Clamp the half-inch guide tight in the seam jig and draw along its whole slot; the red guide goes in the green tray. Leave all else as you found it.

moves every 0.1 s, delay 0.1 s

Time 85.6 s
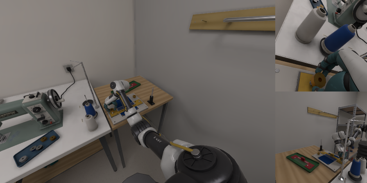C535 R447629376500600501402500479025t515526624i524566626m506567625r490542556l478541551e503609317 E462535

R500498499
hold
hold
R500499498501501499500
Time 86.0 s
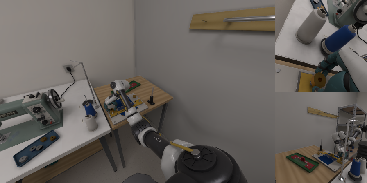C535 R448629376500600500402500478025t515526624i524566626m506567625r490542556l478541551e503608318 E462535

R500501498
R500502498
R500503499
R500503499
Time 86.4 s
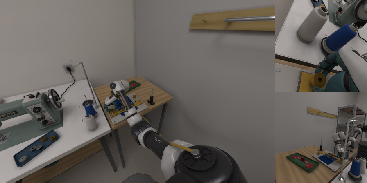C535 R448630376500600501402501479025t515526624i524566626m506567625r490542556l478541551e502609317 E462535

R500503498
R500503498
hold
R500500499
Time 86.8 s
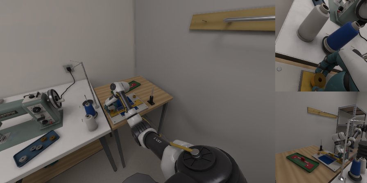C535 R448632376500600501402501479025t515526624i524566626m506567625r490542556l478541551e503609317 E462535

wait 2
Rt501508499i499495499m500497499
Rt499500500i500499500m500499500
Rt500498500i500502500m500502500
Rt500496500i500504500m500504500
Rt500494500i500508500m500507500r500499502l500499501
R500499498r500497503l500498505
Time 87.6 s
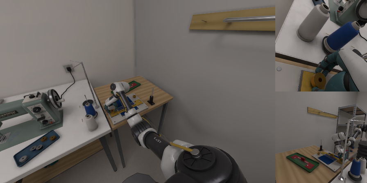C535 R448632376500600501402501479030t515524624i524569626m506569625r490542556l478541551e503609317 E462535

Rt500497500i500504500m500503500r500499506
Rr500499504
Rt501500500i499499500r500500503
Rr500500502l501500502
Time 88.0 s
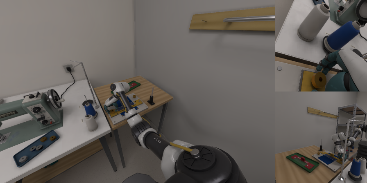C535 R448633376500600501402501479041t514519624i524575626m506574625r490540561l478539556e503609317 E462535

R497497498r500500502
R492496498r500500502
R489495493r500500502l500500502
R490496484r500500502
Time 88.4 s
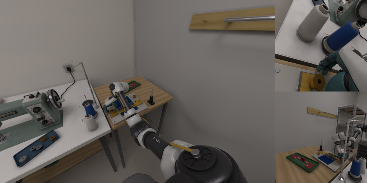C535 R446632376501600500402501479041t515519624i523574626m506574625r490540564l479539557e502609317 E462535

R488497480
R481498484t501507500
R476498494t500509500
R476498506t498511499
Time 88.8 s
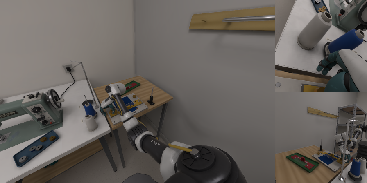C535 R440632370501600500402501479046t519513625i523574626m506574625r490540566l478539559e497611313 E462535

R484498517t495509499
R497499524t492506499
R510499521t496501499
R520498512t498497500
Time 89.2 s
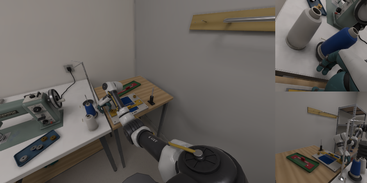C535 R437632377501600500402501479034t514525624i523574626m506574625r490540566l478539559e494604316 E462535

R522497500t500495501
R520498488t502494501
R513499480t504493501
R503499475
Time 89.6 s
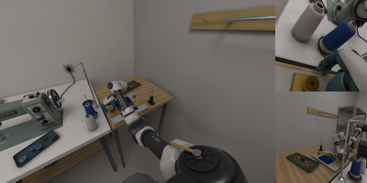C535 R444632377500600501402501479040t509520624i523574626m506574625r490540566l478539559e499606317 E462535

R490499476t507500500
R479499483t506503500
R475499494t504506500
R476499507t500508500
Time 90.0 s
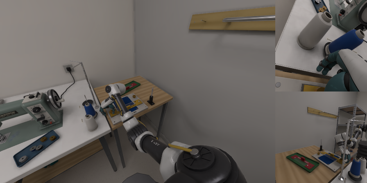C535 R440632370501600501402501479047t519513625i523574626m506574625r490540566l478539559e498611313 E462535

R484499516t497508499
R496498522t493506499
R509498521t492501500
R520499514t492497500
